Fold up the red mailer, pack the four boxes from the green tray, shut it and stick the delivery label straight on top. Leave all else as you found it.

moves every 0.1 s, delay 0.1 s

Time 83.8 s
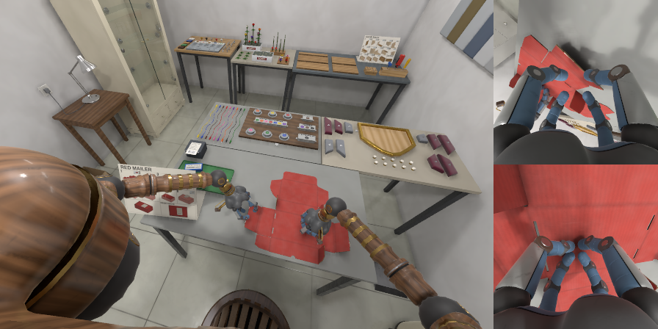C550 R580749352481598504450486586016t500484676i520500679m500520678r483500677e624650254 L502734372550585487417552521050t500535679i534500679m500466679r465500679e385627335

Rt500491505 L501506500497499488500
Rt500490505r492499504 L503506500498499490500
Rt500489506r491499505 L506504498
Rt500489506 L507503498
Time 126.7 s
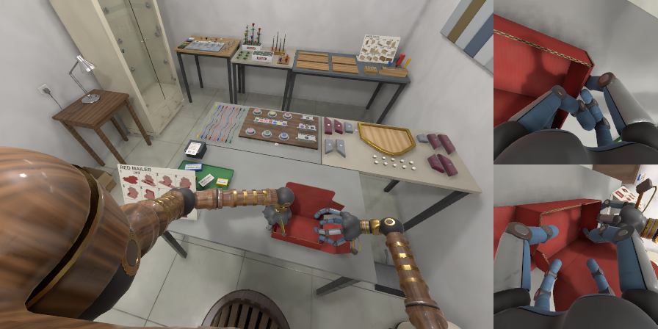C550 R589725347420555525481438576073t500450678i543500677m500543677r453498678e616659232 L535742358494600503438498422056t500516679i474500612m500440679r473500679e439649337

Rt500500501i507500502m500507502r497502501 L497504499500491501500i504504508m491495499
L496505500500493501500t500494495i504502508m494502499
L497507499500496502500
L497509499
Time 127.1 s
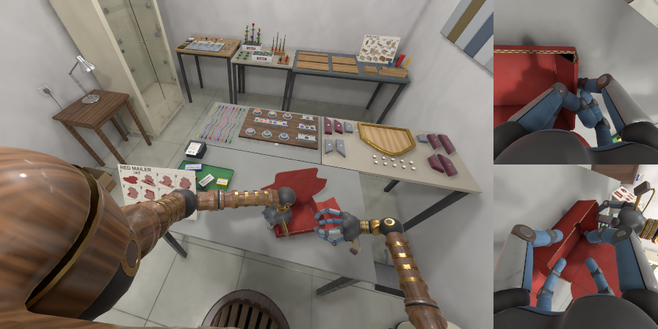C550 R589725347420555525481438576077t500451679i548500679m500548679r452500678e616659232 L535743358492600503445498416056t500511675i474503612m492436678r473500679e440650337

L497512499t500508505i500496502m510509501
L497514499t500514508i499496504m510509501
L496516499t500518509i500496506m510509501
R499500500 L495516502500500501500t500506502i504496512m508510499
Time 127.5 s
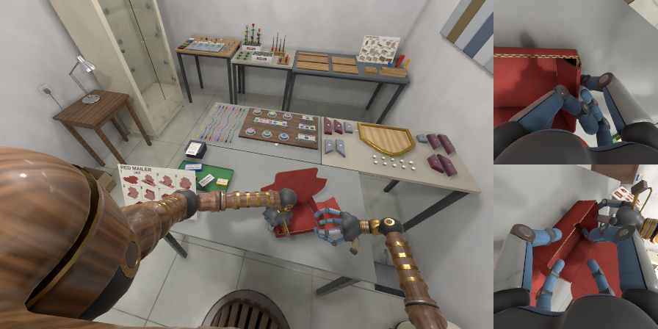C550 R589725347420555525481438576079t500450679i549500679m500549679r450500679e616659233 L536744358492600503446498416062t500524683i471502602m503443679r473500679e441651337

L494516503499500502500t500495497i503496512m504508499
L493517503t500491495i503496512m498505498
L493517504
L493516504
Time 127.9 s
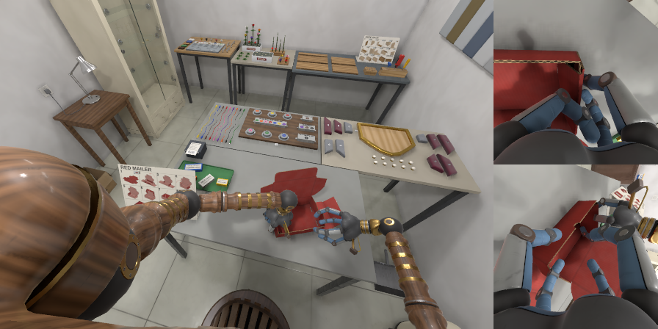C550 R589725347420555525481438576079t500450679i549500679m500549679r450500679e616659234 L536746358491599504445498416051t500519680i470500595m506449678r473500679e443651337

L493515503498500501500
R499501500 L493512502498504501500t500498500i502500512m494491502e501498503
R501503500 L493508502497508500500t500497499i502501512m490486502e499496506
R501504500 L493506502497509500500t500496499m490486502e499496506
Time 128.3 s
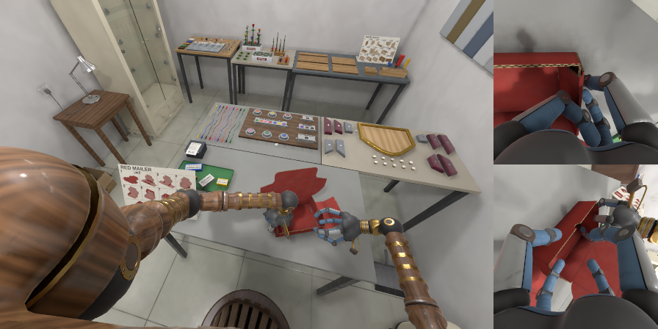C550 R589726347420555525481438576079t500450679i549500679m500549679r452501678e616659234 L536746358490599505440498420056t500518679i470500593m500442679r473500679e443650338

R500504499 L493502501497510500500t500493497m491488500
R500506498 L493494500496512499500t500489494i502500512m497496500
R499507498r493496502 L494485499496514497500t500493495i502500512m503506499
R498506498r491494503 L495474498496514495500
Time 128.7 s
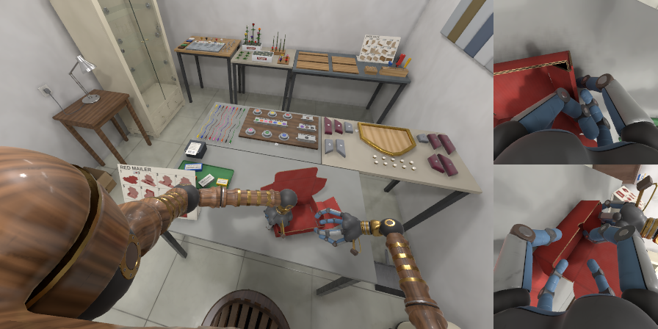C550 R590727347421555526481437576080t500450679i549500679m500549679r457506677e616659233 L535743358491600504428496430061t500511676i471500602m494431680r473500679e442647340

R498505498r489493503 L496467498497511495500t500505500i503499511
R498505498r488493503 L497474499498507496500t500508501m502505499
Rr487492503 L498486499498504498500t500508501i502500505m503505499e495493506
Rr486491503 L499495500t500504503m503506499
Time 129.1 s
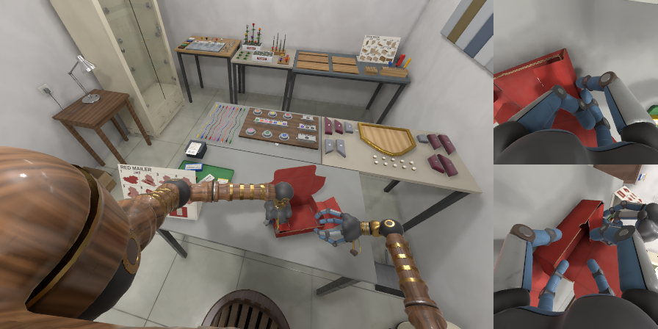C550 R590728347421555526481437575080t500450679i549500679m500549679r455508678e616659233 L534731357499600501418500442056t500517675i474500614m499441678r473500679e434643344

Rr486489502 Lt500501503m503506499
Rr486488502 Lt500499503m503506499
Rr486486502
R499499499500500500500r486485502 L499499499500500500500
